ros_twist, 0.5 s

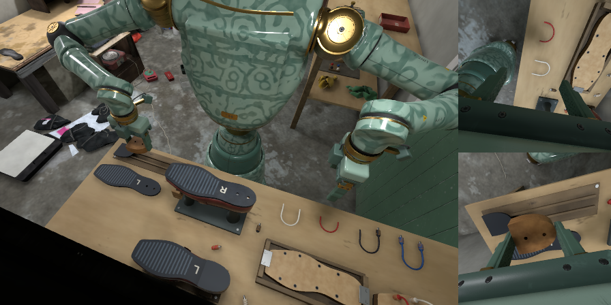R 340 -249 899, 1 1 -100, 1 100 1, 64. L 336 339 1006, 0 0 -100, 100 -2 0, 88. Base. Camera 686 163 1498, -56 -16 -81, -32 95 3

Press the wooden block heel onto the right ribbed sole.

right_twist: {linear: {x: 0.028, y: 0.119, z: 0.180}, angular: {x: 0.00, y: 0.00, z: 0.00}}
right_gripper: {position: 0.054}
left_twist: {linear: {x: 0.000, y: 0.000, z: 0.000}, angular: {x: 0.00, y: 0.00, z: 0.00}}
left_gripper: {position: 0.088}
cmd_vel: {linear: {x: 0.000, y: 0.000}, angular: {z: 0.000}}
